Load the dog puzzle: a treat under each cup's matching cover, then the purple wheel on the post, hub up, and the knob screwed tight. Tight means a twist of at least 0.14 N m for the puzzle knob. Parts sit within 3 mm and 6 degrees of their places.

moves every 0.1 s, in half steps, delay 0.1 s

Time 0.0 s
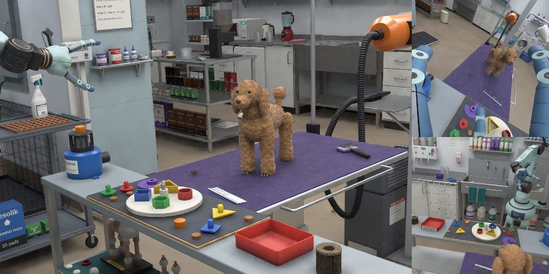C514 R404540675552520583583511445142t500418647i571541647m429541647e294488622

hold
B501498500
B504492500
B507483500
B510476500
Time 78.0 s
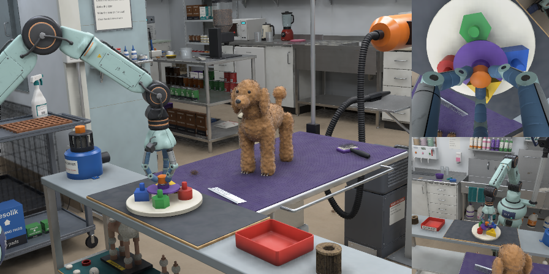C514 R461624643501600501433500575026t500479646i519511646m482511647e391515621

R500502500500616500500
R500502500500616500500
R500502500501616502500
R500502500501616502500
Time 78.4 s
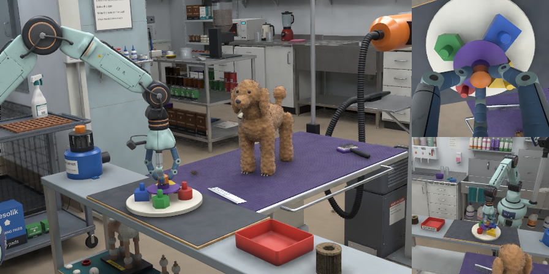C514 R461624643501600500515499599026t500479646i519511646m482511647e391515621

R498502501500616500500
R498502501500616500500
R500502500501614502500
R500502500501614502500
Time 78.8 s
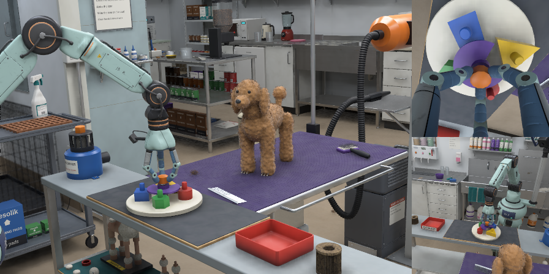C514 R461624643501600500586499551026t500479646i519511646m482511647e391515621

R498502501500616500500
R498502501500618500500
R500502500500616500500
R500502500500616500500
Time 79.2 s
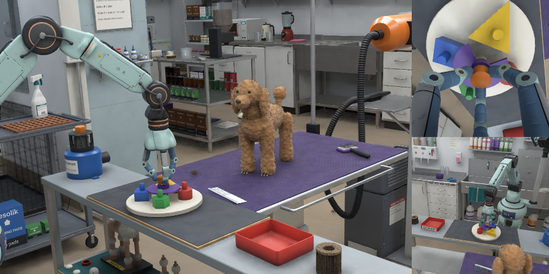C514 R461624643500600500595500468026t500479646i519511646m482511647e391515621

R500502500502616499500
R500502500502618499500i488495495m510491495
R500502500501618502500
R501502502501616502500
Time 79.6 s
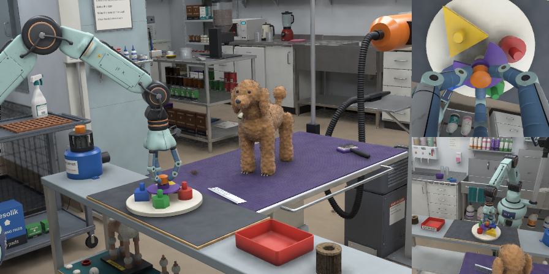C514 R461624643501600501537500407026t500479646i519511646m483510647e390515621

R500502500500618500500
R500502500500616500500
R500502500500614500500
R500502500500596500500
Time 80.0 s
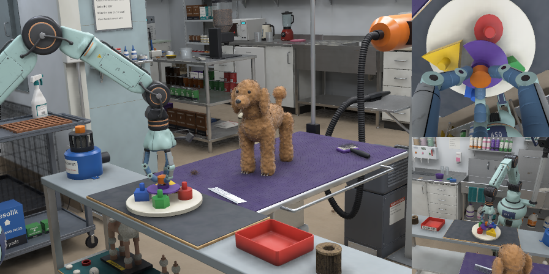C514 R461624643500600501452501412026t500479646i519511646m482510647e391515621

R500502500500576500500
R500502500500544500500
hold
R500502500500502500500
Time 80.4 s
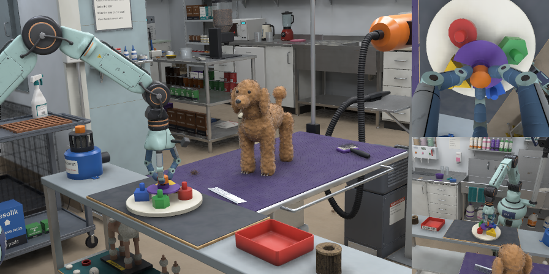C514 R461624643501600501413501451026t500479646i518511646m482510647e391515621

hold
Rt500507497i491496496m508494496
R500502500500496500500t500502499i497499499m503498499
R500502500500490500500t500499500i501501500m499500500
R500502500500468500500t500497500i503502500m497502500
